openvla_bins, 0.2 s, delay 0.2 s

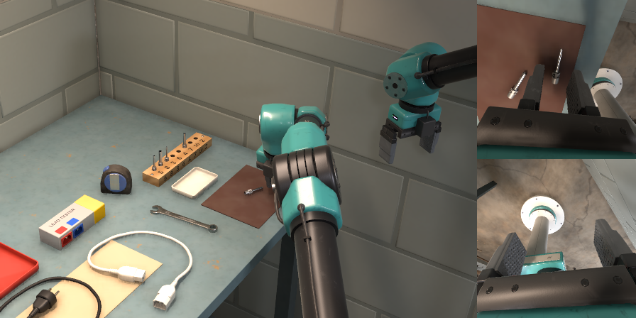R 350 -20 1520, -4 84 55, 90 -21 39, 94. L 100 57 1770, 7 73 68, 84 32 -43, 33. Camera 1047, 4 -84 -55

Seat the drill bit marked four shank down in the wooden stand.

128 128 128 128 128 128 255 128 132 130 128 129 128 90
